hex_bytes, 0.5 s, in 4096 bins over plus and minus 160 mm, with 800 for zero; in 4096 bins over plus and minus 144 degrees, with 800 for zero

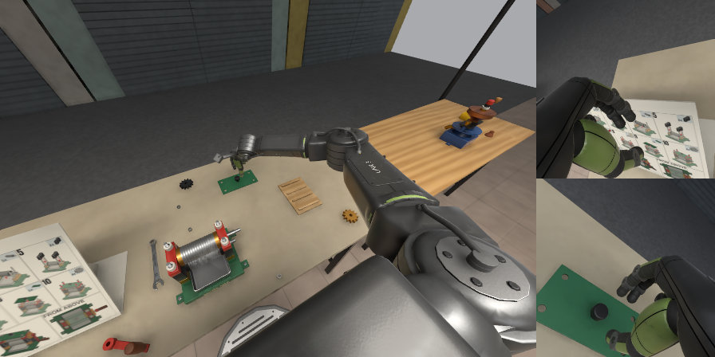R -127 548 558, -1 100 0, -47 -1 88, 41, tips 15 19 125, 24 75 126, 6 75 125, -10 40 66, -22 39 59. L -478 265 106, 0 100 0, 89 0 -46, 30, tips 15 -24 125, 24 -70 126, 6 -69 125, -10 -40 66, -21 -39 60. Base. Head -28 47. Camera 1423, 0 73 68, 100 0 0

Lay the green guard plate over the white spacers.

7E180B80480080080091C80080080080080080080080080080080080080080080081D8067FB800800800AEC800800800800800800800800800800800800800800800800800800800800
